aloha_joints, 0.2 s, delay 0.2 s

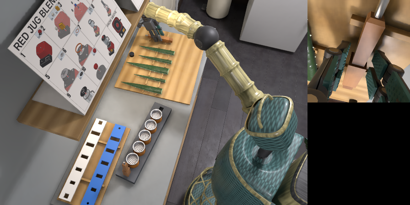R joints 121 10 -5 48 -14 -96 150, 892 -436 903, -41 -15 -90, 36 -93 0, 37. Torso joints 433. Base. Camera 145 605 2223, 31 -41 -86, -80 -60 0
[2.120, 0.170, -0.086, 0.839, -0.246, -1.668, 2.616, 0.33, 0.433, 0.000, 0.000, 0.000]

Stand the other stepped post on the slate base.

[2.121, 0.172, -0.084, 0.846, -0.242, -1.656, 2.616, 0.17, 0.433, 0.000, 0.000, 0.000]
